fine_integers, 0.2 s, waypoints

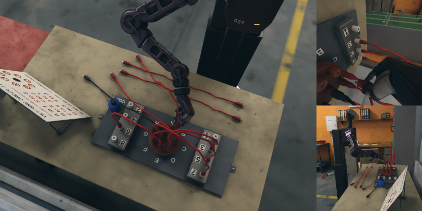R 466 -173 167, 75 -34 -57, 41 91 -1, 4, tips 11 27 104, 14 50 106, 6 38 52, -9 36 47, -18 35 42. Base. Camera 854 -160 1178, -40 -10 -91, -22 98 -1
46586,-17277,16700,4538,21429,-2463,425,1144,2675,10378,1383,4963,10565,579,3756,5236,-873,3613,4690,-1839,3490,4245,0,0,0

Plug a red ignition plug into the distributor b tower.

46488,-17098,15563,4535,21447,-2474,0,1520,5177,9276,1816,2272,9213,575,3761,5231,-903,3553,4663,-1804,3490,4237,2,1,1
